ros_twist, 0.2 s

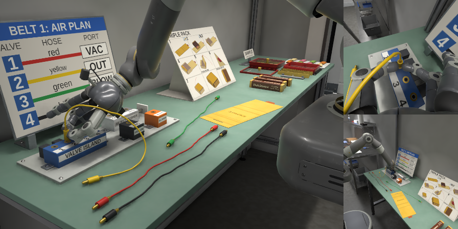R 707 136 65, 29 74 -61, 93 -37 0, 6, tips 0 -17 158, 30 109 168, 0 12 160, -30 110 168. Camera 14 598 406, 58 -75 -34, -79 -61 1

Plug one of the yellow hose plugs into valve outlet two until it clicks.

twist: {linear: {x: 0.008, y: 0.020, z: 0.007}, angular: {x: -0.12, y: 0.05, z: 0.00}}
gripper: {position: 0.020}
thumb: {thumb_x: 0.000, thumb_y: -0.016, thumb_z: 0.004}
index: {index_x: 0.000, index_y: 0.033, index_z: -0.024}
middle: {middle_x: 0.000, middle_y: 0.031, middle_z: 0.009}
ring: {ring_x: 0.000, ring_y: 0.032, ring_z: -0.027}
